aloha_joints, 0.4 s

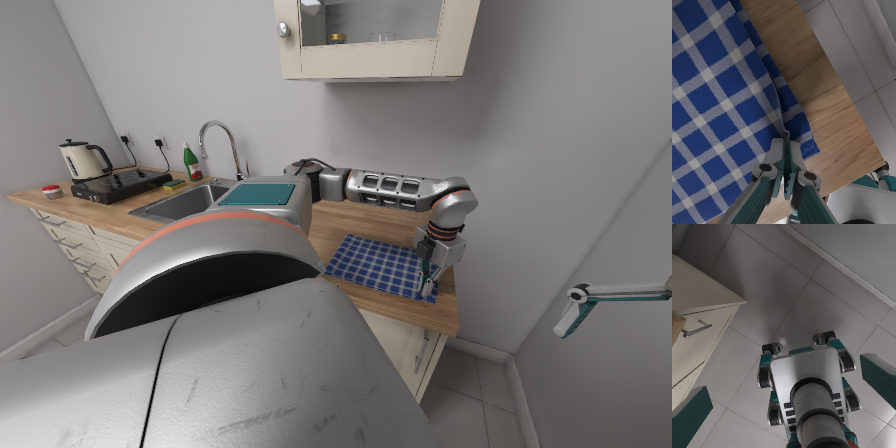R joints 118 5 -87 93 -102 115 -129, 417 44 1132, 0 0 -100, 0 -100 0, 144. L joints 89 65 -87 114 -127 111 14, 482 375 932, 0 0 -100, 1 -100 0, 2. Torso joints 283. Camera 87 82 1393, 35 78 -51, 91 -41 0
[1.556, 1.138, -1.525, 1.989, -2.212, 1.932, 0.237, 0.01, 2.053, 0.091, -1.518, 1.621, -1.778, 2.004, -2.248, 1.00, 0.283]

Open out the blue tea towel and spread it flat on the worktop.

[1.626, 1.168, -1.517, 1.972, -2.198, 2.008, 0.152, 0.00, 2.053, 0.091, -1.518, 1.620, -1.778, 2.004, -2.248, 1.00, 0.283]
